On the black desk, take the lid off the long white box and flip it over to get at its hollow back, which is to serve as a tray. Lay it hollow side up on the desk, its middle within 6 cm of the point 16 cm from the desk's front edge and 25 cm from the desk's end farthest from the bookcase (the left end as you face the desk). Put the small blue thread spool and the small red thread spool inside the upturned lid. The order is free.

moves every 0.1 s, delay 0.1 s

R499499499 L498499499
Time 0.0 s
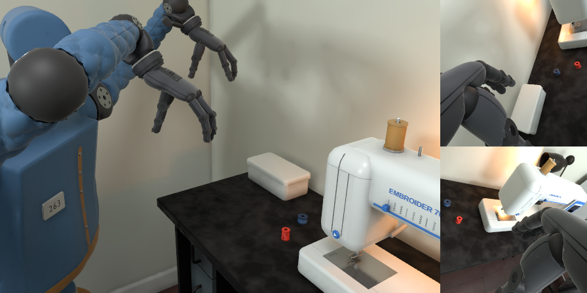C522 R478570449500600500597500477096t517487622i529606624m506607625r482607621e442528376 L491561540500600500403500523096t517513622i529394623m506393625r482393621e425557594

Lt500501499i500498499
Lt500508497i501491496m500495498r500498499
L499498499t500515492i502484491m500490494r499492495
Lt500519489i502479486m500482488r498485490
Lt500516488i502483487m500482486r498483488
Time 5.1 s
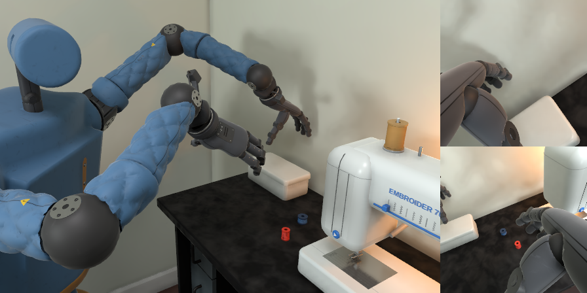C522 R501590459489572569597522492096t517474616i531619615m506620616r481620613e454576358 L549611534499600500415499447096t517524617i530383617m506382618r481382615e463542562

R498519499e509525499 L498518500e505521502
R498519500e509525499 L498518499e506521501
R498517500e509525500 L498517499e505521502
R498516499e509524500 L498515500e504520502
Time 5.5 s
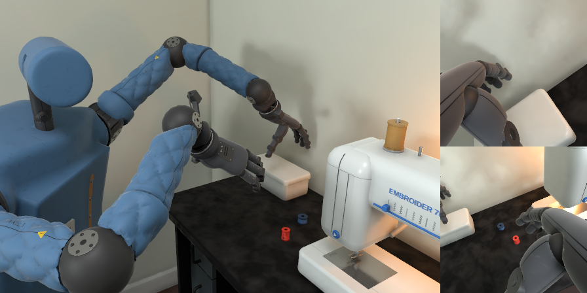C522 R501599459489572569597522492096t517474616i531619615m506620616r481620613e457587357 L549620534499600500415500447096t517524617i530383617m506382618r481382615e463551564

R497513499e510523500 L497513500e503519502
R497507500500500499500e509518501 L497507499e502516502
R497500500e505509502 L498499499500500499500
hold
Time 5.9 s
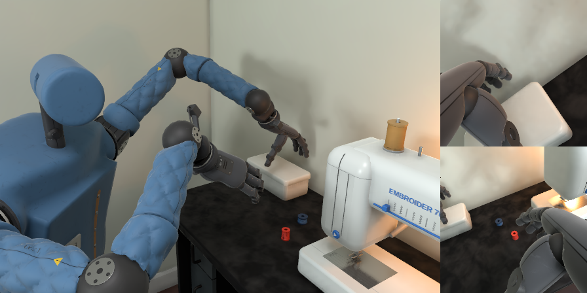C522 R501604459490572569597522491096t517474616i531619615m506620616r481620613e461593357 L548626534500600500415500447096t517524617i530383617m506382618r481382615e463558566

hold
hold
hold
L504509504
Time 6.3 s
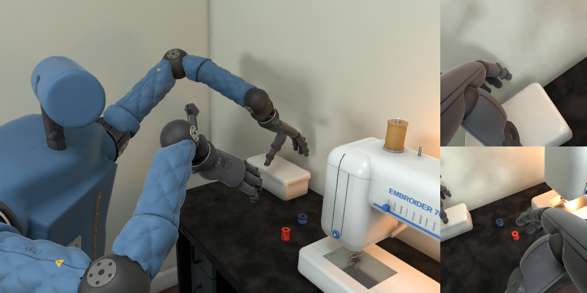C522 R500604459490572569597522492096t517474616i531619615m506620616r481620613e461593357 L548625534500600500415500447096t517524617i530383617m506382618r481382615e463557566

L507518507
L506521506500500501500
L503519503
L500516500
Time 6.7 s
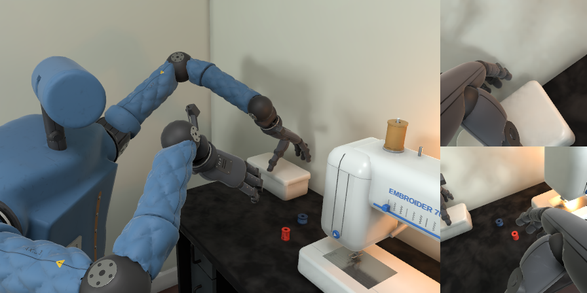C522 R500604459490572569597522491096t517474616i531619615m506620616r481620613e461593357 L551633536499600500415499447096t517524617i530383617m506382618r481382615e466561565

L499513499
L499507499
hold
hold
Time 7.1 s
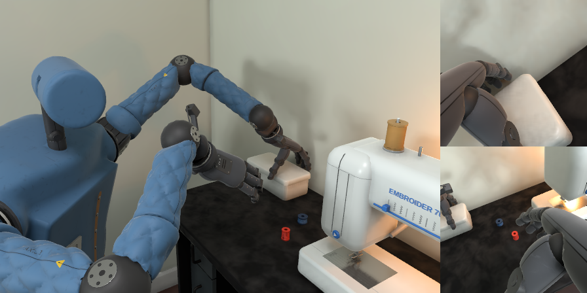C522 R500604459490572569597522492096t517474616i531619615m506620616r481620613e461593357 L551638536499600500415500447096t517524617i530383617m506382618r481382615e468562565

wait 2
Lt500499500i499505503m500503502r500504502
Lt500496501i499507504m500505503r501507504
Li499507504m500505503
Lt500496502i499507504m500505503r501505503
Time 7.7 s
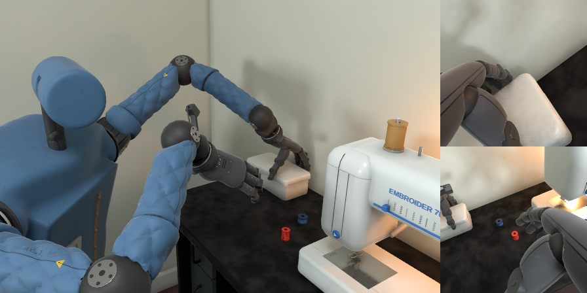C522 R500604459490572569597522492096t517474616i531619615m506620616r481620613e461593357 L551638536500600500415500447096t517522617i530388620m506386620r481387618e468562565

Lt500497502i499506503m500504503r501505503
Lm500504503r501505502
Lt500499500i500501500m500505502r501506501
Lm500506501r500505500
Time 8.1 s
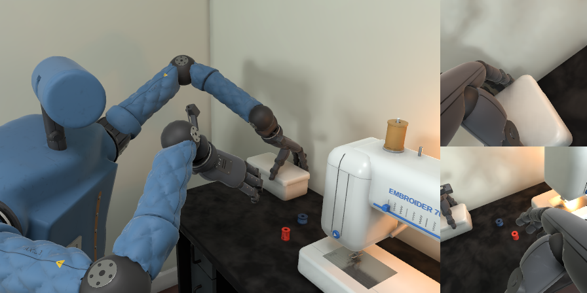C522 R500604459490572569597522492096t517474616i531619615m506620616r481620613e461593357 L551638536500600500415500447096t517519619i529392623m506391624r482393621e468562565

Lm500506500r501506500
Lm500505500r500500501
Lt500497501m500500501r500502501
Lt500493503i500503501
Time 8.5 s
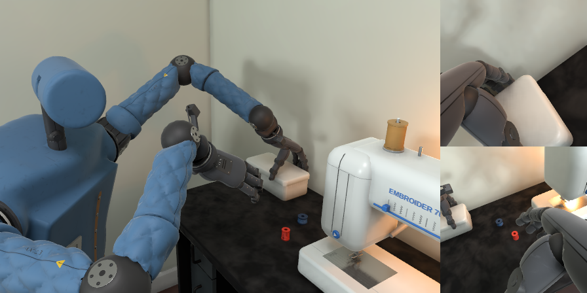C522 R500604459490572569597522492096t517474616i531619615m506620616r481620613e461593357 L551638536500600500415500448096t517519618i529393623m506396625r482396621e468562565

Lt500490504i500505502m500502501r500501500
Lt499490503m500504500r500502500
R499499500 L499497500t499492502
R501500501502500500500 L499489500i500506502r500504501
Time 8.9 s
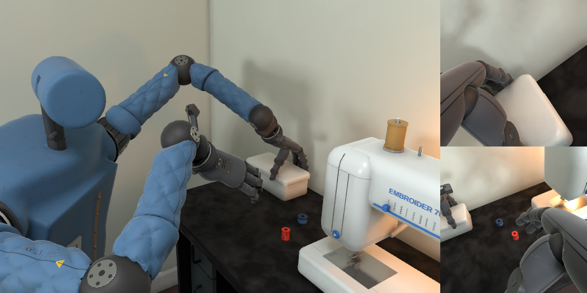C522 R500604459490572569597522492096t517474616i531619615m506620616r481620613e461593357 L551638536499600500415499448096t518516620i529392622m506394625r482394620e467562565

R503501502505500501500 L498480499m500505500
R505502503507500501500 L496471494498500499500
R506502504507499501500 L493467487496500498500
R506503505508499501500 L487468477493500498500
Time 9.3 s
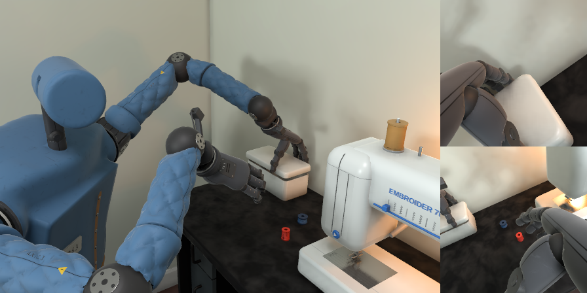C522 R503605461489565575597524494096t517474616i531619615m506620616r481620613e461598357 L550627534501600497415499447096t518516620i529392622m506394624r482395621e464559566

R507503506509500501500 L482470467489501497500
R508504505509500501500 L480472465485501496500
R508504506510499501500 L480474467483501496500t498495501i500507502m500506501
R508504506510499501500 L484478474482501496500
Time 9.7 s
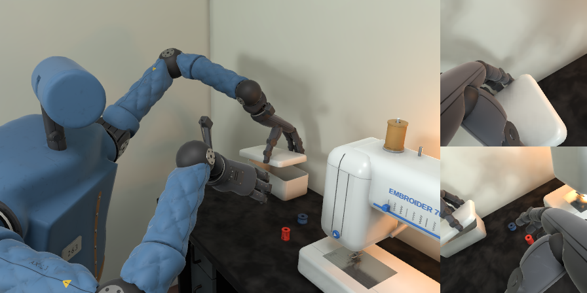C522 R507607464487554583597525499096t517474616i531619615m506620616r481620613e461606357 L542615519506597476414492449096t518516620i529392623m506394624r482395621e458558570

R508504506510500501500 L488483481482501495500
R508504507510500501500 L490487486482501495500
R508504507510500501500 L491488487481501495500
R508504506510499501500 L492489488481501495500
